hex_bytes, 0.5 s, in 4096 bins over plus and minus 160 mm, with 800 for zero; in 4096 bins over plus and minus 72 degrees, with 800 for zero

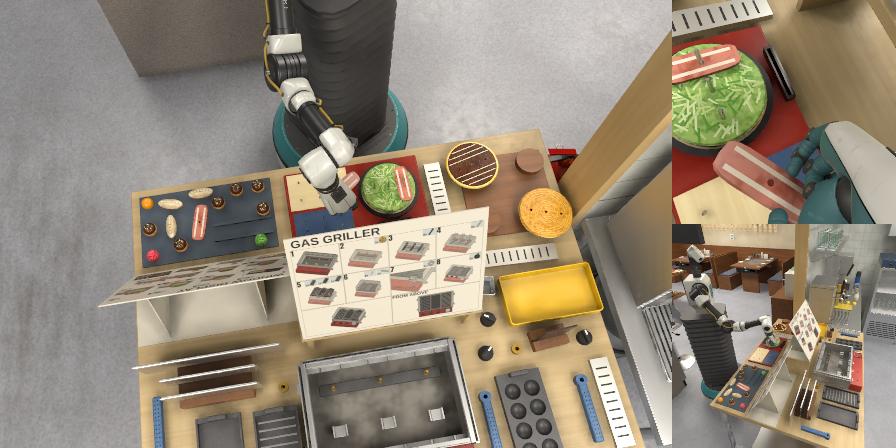R -28 1436 662, -19 87 45, 65 46 -60, 18, tips 17 23 107, 17 69 108, 6 45 63, -10 43 56, -22 42 51. Base. Camera 1538, -2 93 37, 100 2 0

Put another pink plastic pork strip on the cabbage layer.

9F89507B878474D5FCF72800800800800800800800800800800800800800800800800800800
